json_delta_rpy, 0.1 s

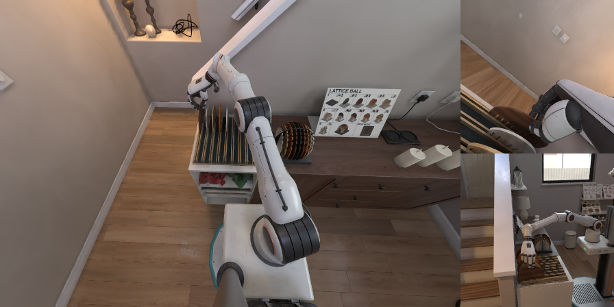R 766 372 171, 7 5 -100, 0 100 5, 3, tips 21 53 177, 34 77 178, 9 77 178, -14 57 94, -31 56 84. Base. Camera 13 160 811, 54 2 -84, 3 -100 0

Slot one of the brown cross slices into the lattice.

{"arm": {"position": {"x": 0.1, "y": 0.0, "z": 0.7}, "grip": 0.00, "thumb": {"thumb_x": 0.0, "thumb_y": 3.5, "thumb_z": -0.9}, "index": {"index_x": -0.6, "index_y": -1.6, "index_z": -0.4}, "middle": {"middle_x": -0.1, "middle_y": -2.0, "middle_z": -0.9}, "ring": {"ring_x": 0.0, "ring_y": 0.0, "ring_z": -1.2}, "little": {"little_x": 0.0, "little_y": 0.5, "little_z": -1.5}}}
